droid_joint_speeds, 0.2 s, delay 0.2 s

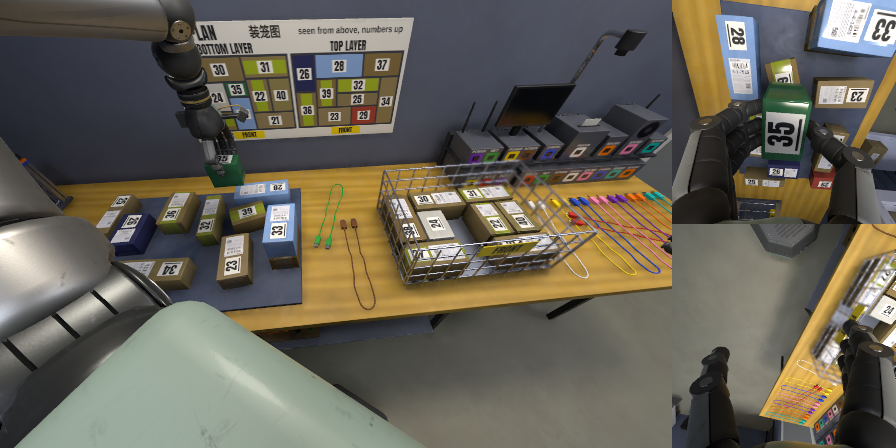R joints 165 39 -141 108 -84 51 75, 438 -303 395, 0 0 -100, 48 88 0, 126, tips 0 -75 145, 23 74 147, 0 74 147, -23 74 147. L joints -13 128 2 96 -71 34 144, 443 550 253, 1 1 -100, -81 -59 -1, 44, tips 0 31 145, 23 -30 146, 0 -30 146, -23 -30 146. Torso joints 690. Base. Head 29 49. Camera 121 42 614, 58 31 -75, 48 -88 0

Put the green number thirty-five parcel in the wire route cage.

[0.00, 0.01, -0.01, 0.00, 0.00, 0.00, -0.01, 0.00, 0.000, 0.000, 0.000, 0.000, 0.000, 0.000, 0.000, 0.000, 0.000, 0.000, 0.000, 0.000, 0.00, 0.00, 0.01, 0.01, 0.00, 0.00, 0.01, 0.77, 0.000, 0.000, 0.000, 0.000, 0.000, 0.000, 0.000, 0.000, 0.000, 0.000, 0.000, 0.000, 0.000, 0.109, -0.242, 0.00, 0.00, 0.00]
